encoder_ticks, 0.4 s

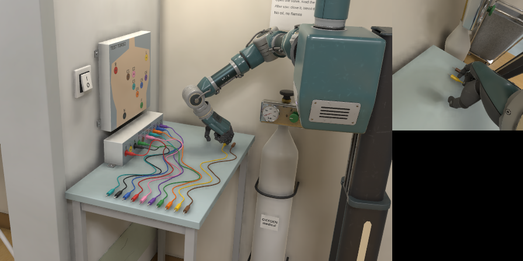R joints 63 74 -99 91 -102 92 31, 318 -495 21, 7 -34 -94, -100 4 -9, 37, tips 15 11 123, 15 82 122, 6 44 73, -10 40 65, -22 39 59. Torso joints 750. Base. Camera 222 1074 656, 11 -93 -36, -99 -13 4
2765,2891,917,3083,887,3091,2404,37,15,11,123,15,82,122,6,44,73,-10,40,65,-22,39,59,750,0,0,2048

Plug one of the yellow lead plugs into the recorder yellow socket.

2757,2877,914,3061,889,3087,2397,39,15,9,116,15,82,112,6,44,74,-10,40,66,-21,39,60,750,0,0,2048
